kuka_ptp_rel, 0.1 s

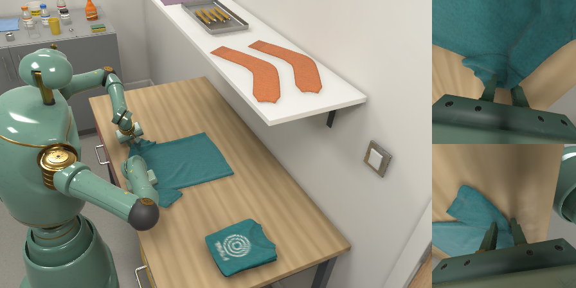R joints 95 55 -108 141 -147 76 -20, 377 -153 23, 23 24 -94, -97 0 -24, 28. L joints 91 37 -100 130 103 -122 49, 406 170 24, 23 25 -94, -97 0 -24, 29. Torso joints 241. Base. Camera 163 -1237 1142, 33 71 -62, 92 -40 3

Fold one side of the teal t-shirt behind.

L: GRIP(33.5)
